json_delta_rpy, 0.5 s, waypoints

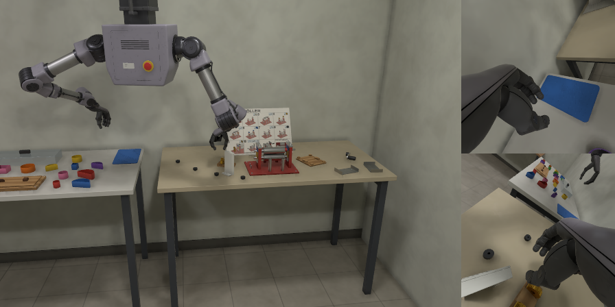R 294 -295 135, 0 1 -100, -11 99 1, 37, tips 15 21 124, 23 73 125, 5 73 125, -11 40 66, -27 38 59. L 318 384 231, 1 0 -100, -94 34 0, 31, tips 15 -24 124, 23 -70 125, 5 -70 125, -13 -70 121, -33 -71 109. Base. Camera -1683 -619 822, 93 12 -34, 13 -99 0

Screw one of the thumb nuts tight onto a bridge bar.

{"right": {"position": {"x": -29.3, "y": 133.3, "z": -83.6}, "rotation": {"roll": -0.9, "pitch": -0.3, "yaw": -5.7}, "grip": 0.39, "thumb": {"thumb_x": 0.1, "thumb_y": 0.1, "thumb_z": 0.0}, "index": {"index_x": 0.3, "index_y": -0.8, "index_z": 0.0}, "middle": {"middle_x": 0.0, "middle_y": -0.3, "middle_z": 0.0}, "ring": {"ring_x": -0.1, "ring_y": -0.6, "ring_z": -0.1}, "little": {"little_x": 0.0, "little_y": 0.0, "little_z": 0.1}}, "left": {"position": {"x": 0.4, "y": 0.5, "z": 0.3}, "rotation": {"roll": 0.0, "pitch": -0.1, "yaw": 0.0}, "thumb": {"thumb_x": -0.1, "thumb_y": -0.1, "thumb_z": 0.0}, "index": {"index_x": -0.4, "index_y": -0.1, "index_z": 0.0}, "middle": {"middle_x": 0.0, "middle_y": 0.4, "middle_z": -0.1}, "ring": {"ring_x": 0.4, "ring_y": -0.1, "ring_z": 0.0}, "little": {"little_x": 0.2, "little_y": -0.2, "little_z": 0.0}}, "base": {"forward": -0.1, "left": 0.1, "turn_left": 0.0}}
